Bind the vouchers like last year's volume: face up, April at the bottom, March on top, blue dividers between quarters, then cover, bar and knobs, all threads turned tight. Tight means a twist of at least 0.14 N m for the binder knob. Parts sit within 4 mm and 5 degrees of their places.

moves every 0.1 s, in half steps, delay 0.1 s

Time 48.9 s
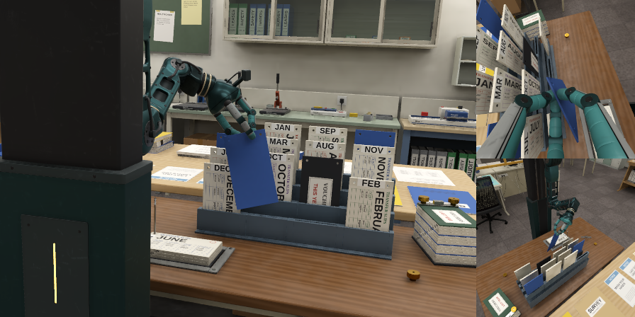C511 R504544556567573484436544437000t500494651i509505652m494503651e443536495

R423538475463472476500
R422540476463472476500
R423542477464472478500
R424544476464472478500
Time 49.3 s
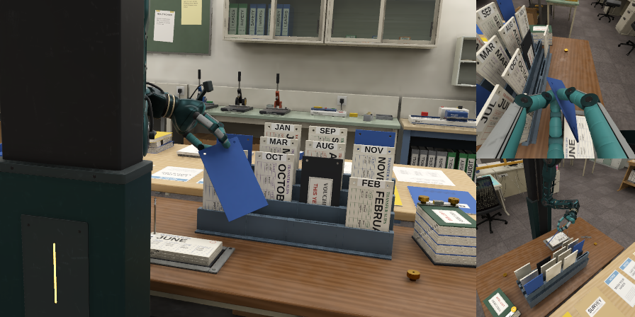C511 R488551551582554482460534415000t500494651i509505652m494503651e445535482

R424544476464472478500
R424546476464474478500
R426546478461474477500
R426546478461474477500
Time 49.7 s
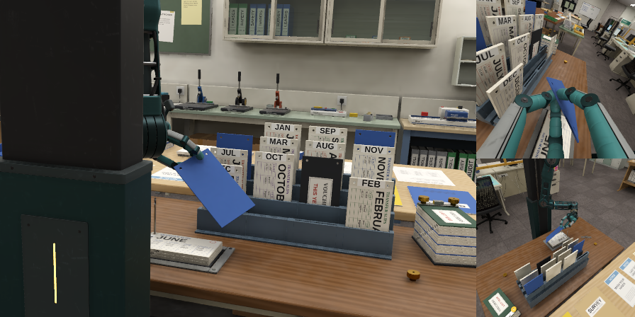C511 R472559546593534490484515402000t500494651i509505652m494503651e452535481

R428546478462474479500
R432548480462474479500
R437548482461474480500
R443544484461476480500
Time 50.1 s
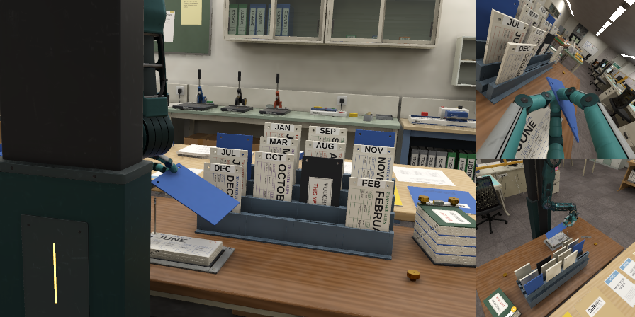C511 R457568542599516503505488401000t500494651i509505652m494503651e453536488

R454542488463480483500
R469540494467484488500
R483538498472488491500
R493538501483492495500
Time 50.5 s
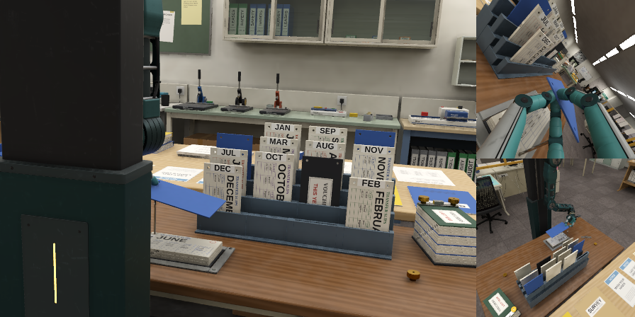C511 R447577540598505517517461409000t500494651i509505652m494503651e448536493

R498536501490496498500
R500522500
R500508500
hold
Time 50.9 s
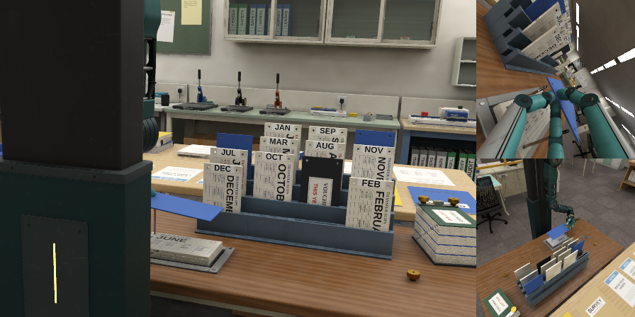C511 R446583540598503520519453414000t500494651i509505652m494503651e444536494

hold
R500500500498500501500
R500504503497500500500
R498506504496498498500
